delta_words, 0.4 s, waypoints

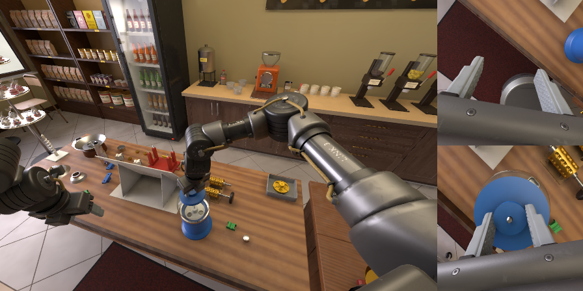R -105 552 428, -19 95 23, 76 0 65, 41. L -397 474 280, -5 95 31, 99 0 15, 70. Base. Camera 816, 0 61 79, 100 0 0

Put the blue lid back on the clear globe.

R left 1 down 5 close 6 L right 0 B500500500
